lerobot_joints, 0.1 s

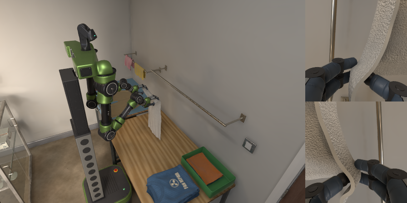R joints -18 -12 139 -6 -82 8, 536 -108 509, 98 16 -10, 10 0 100, 0, tips 0 -5 142, 12 6 144, -12 6 144. L joints -20 -12 138 -7 -83 9, 537 98 511, 98 -16 -10, -10 0 -100, 0, tips 0 4 140, 12 -7 144, -12 -7 144. Torso joints 842. Base. Camera -169 -1261 1349, 42 73 -54, 87 -48 3
{"right_j1.pos": -17.9, "right_j2.pos": -12.5, "right_j3.pos": 138.8, "right_j4.pos": -5.8, "right_j5.pos": -82.2, "right_j6.pos": 7.8, "right_grip.pos": 0, "right_thumb_x.pos": 0.0, "right_thumb_y.pos": -4.6, "right_thumb_z.pos": 141.7, "right_index_x.pos": 11.5, "right_index_y.pos": 6.0, "right_index_z.pos": 144.0, "right_middle_x.pos": -11.5, "right_middle_y.pos": 6.2, "right_middle_z.pos": 144.1, "left_j1.pos": -19.7, "left_j2.pos": -11.8, "left_j3.pos": 138.5, "left_j4.pos": -6.7, "left_j5.pos": -82.7, "left_j6.pos": 9.1, "left_grip.pos": 0, "left_thumb_x.pos": 0.0, "left_thumb_y.pos": 3.8, "left_thumb_z.pos": 140.3, "left_index_x.pos": 11.5, "left_index_y.pos": -7.1, "left_index_z.pos": 144.4, "left_middle_x.pos": -11.5, "left_middle_y.pos": -6.6, "left_middle_z.pos": 144.3, "t1.pos": 841.5, "forward.pos": 0.0, "left.pos": 0.0, "turn_left.pos": 0.0}

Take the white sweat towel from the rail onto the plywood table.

{"right_j1.pos": -19.3, "right_j2.pos": -16.6, "right_j3.pos": 139.1, "right_j4.pos": -5.5, "right_j5.pos": -84.2, "right_j6.pos": 9.6, "right_grip.pos": 0, "right_thumb_x.pos": 0.0, "right_thumb_y.pos": 19.9, "right_thumb_z.pos": 125.2, "right_index_x.pos": 11.5, "right_index_y.pos": -13.8, "right_index_z.pos": 133.3, "right_middle_x.pos": -11.5, "right_middle_y.pos": -14.4, "right_middle_z.pos": 133.1, "left_j1.pos": -21.1, "left_j2.pos": -15.5, "left_j3.pos": 138.7, "left_j4.pos": -6.2, "left_j5.pos": -85.0, "left_j6.pos": 11.1, "left_grip.pos": 0, "left_thumb_x.pos": 0.0, "left_thumb_y.pos": -17.6, "left_thumb_z.pos": 127.0, "left_index_x.pos": 11.5, "left_index_y.pos": 14.0, "left_index_z.pos": 133.3, "left_middle_x.pos": -11.5, "left_middle_y.pos": 13.5, "left_middle_z.pos": 133.2, "t1.pos": 841.5, "forward.pos": 0.0, "left.pos": 0.0, "turn_left.pos": 0.0}
